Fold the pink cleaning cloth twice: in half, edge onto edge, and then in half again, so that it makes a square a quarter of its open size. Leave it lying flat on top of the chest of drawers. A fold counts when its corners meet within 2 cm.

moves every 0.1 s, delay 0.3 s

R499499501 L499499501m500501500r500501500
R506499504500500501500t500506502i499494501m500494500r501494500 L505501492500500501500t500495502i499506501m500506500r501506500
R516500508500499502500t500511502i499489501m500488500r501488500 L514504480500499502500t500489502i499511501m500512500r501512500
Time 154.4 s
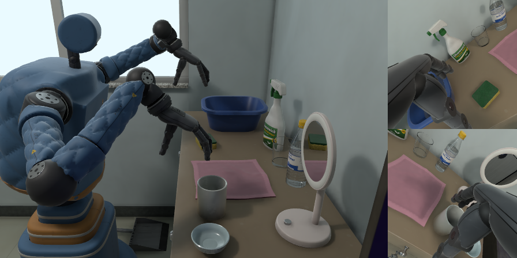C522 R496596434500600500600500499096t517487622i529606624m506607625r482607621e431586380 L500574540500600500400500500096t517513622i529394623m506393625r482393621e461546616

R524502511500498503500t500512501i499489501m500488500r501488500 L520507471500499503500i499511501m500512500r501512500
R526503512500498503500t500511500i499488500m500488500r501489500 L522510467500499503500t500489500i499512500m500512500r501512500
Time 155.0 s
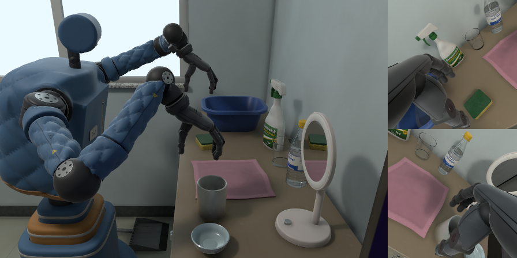C522 R508598440494600500600506502070t517503624i527588625m506590625r484590621e443589388 L510579525494600500400494498070t517497624i527412625m506411625r484411621e469547599

R527506513500499502500t500503500 L523522466500499502500t500494500i500505500m500503500r500502500e508510459
R526508512500499502500t500507500i500496500m500497500 L522524467499499502500t500499500i500501500m500501500e506513461
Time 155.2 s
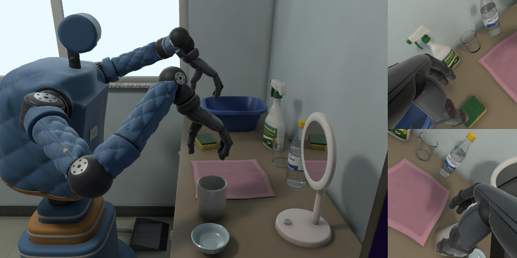C522 R515599442492600499600508503067t517505624i527588625m506589625r484587621e449589393 L516583517492600500400492497063t517493624i527413625m506413625r484413621e471549591

R525508512500499501500t501521497i499489499m500494499 L521527469t500495500i500504500m500502500
R523508512500499501500t500502500i500498500m500498500 L520529471500499501500t500502500i500499500m500499500
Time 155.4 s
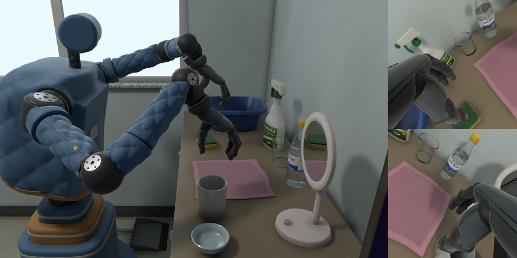C522 R521601445489599500599511503060t517509624i527584625m506586625r484585621e453589397 L521588510489599500401489496059t517491624i527416625m506415625r484415621e473551582

R522509511500499501500t500492500i500504500m500501500 L519530472500499501500m500499500
R522509511 L519530473m500499500
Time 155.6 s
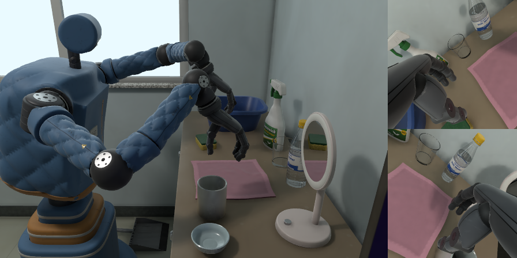C522 R527603447488599499599512504049t517517624i527580625m506583624r484585621e457589401 L526594503488599500401488496057t517489624i527417625m506416625r484415621e474554573

R516506508500500500500 L513522481499500500500
L504509492
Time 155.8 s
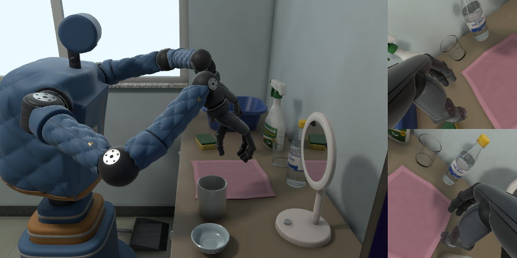C522 R532605450486599499599514505050t517516624i527580625m506583624r484585621e460590405 L530601496486599500401486495057t517490624i527417625m506415625r484415621e474558564

R499498503 L499501500
L498499501
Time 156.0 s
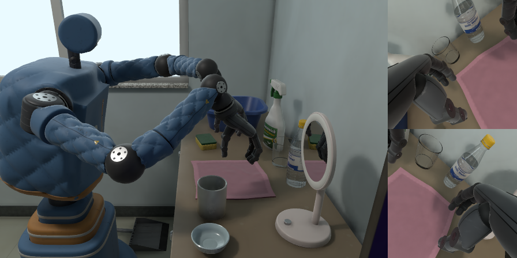C522 R536607451486599500599514506058t517510624i527584625m506584624r484585621e462590408 L534607491486599499401486496059t517491624i527416625m506415625r484415621e474562558

hold
Rt500501500 Lm500501500
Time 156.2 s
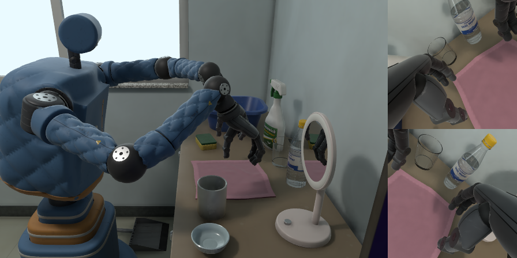C522 R536607451486599501599514506059t517509624i527584625m506584624r484585621e462590408 L534607491486599498401486496059t517491624i527416625m506415625r484415621e474563558

R505505502498500499500r500495500 L505506502501499498500t500496500i500504500m500505500r500505500
R517515503498500497500t500511500i500494500m500497500 L516517503500498496500
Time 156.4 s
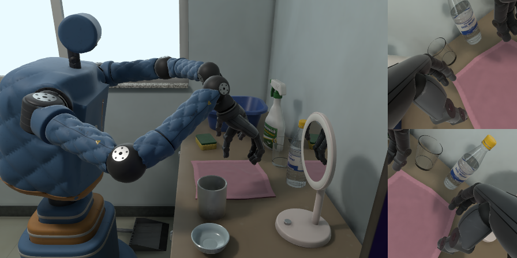C522 R536607451486599501599514506059t517509624i527584625m506584624r484585621e462590408 L534607491486599498401486496059t517491624i527416625m506415625r484415621e474563558

R525523504498500496500t500503500i500497500r500498500 L524524504500498495500
R526525504499501496500t500508500i500495500r500499500 L525525504499498495500t500497500i500502500r500501500
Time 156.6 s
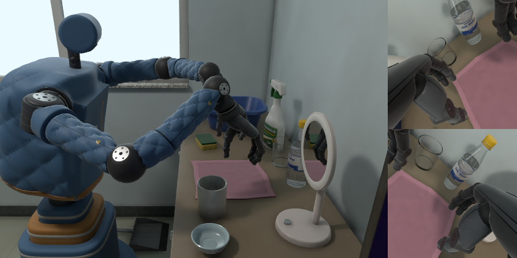C522 R537608451487599500599513506058t517509624i527584625m506584624r484584621e462590408 L535608491487599497401487496058t517491624i527417625m506417625r484416621e474563558

R524524503499501496500t501519497i499489499m500493499 L523524504499499494500t500490499i500506500m500503500
R523524502498501496500t500498500i500499500m500498500 L523524505499499494500t500499500i500502500m500501500
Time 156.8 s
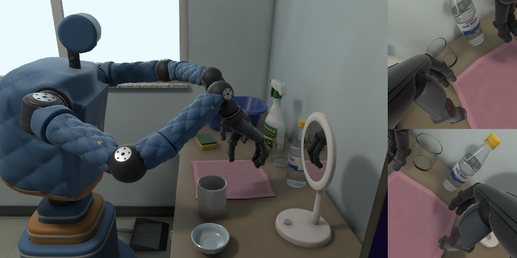C522 R543614452490599499599510506050t517515624i527580625m506582624r484581621e463592411 L541614491490599496401490495052t517488624i527419625m506420625r484420621e474567556

R520525503499500496500i500503500 L520525504499499495500i500499500m500499500
R516527502500500497500 L515527503499499497500
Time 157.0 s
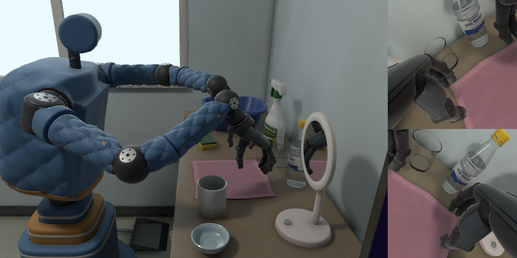C522 R549619453492600499600508506042t517520624i526577625m506580624r484581621e464594414 L547619492494600495400494494048t517485624i526421625m506421625r484420621e474571554

R510526501m500501500 L509525503499500498500m500499500
R505521501e500506505 L504522503
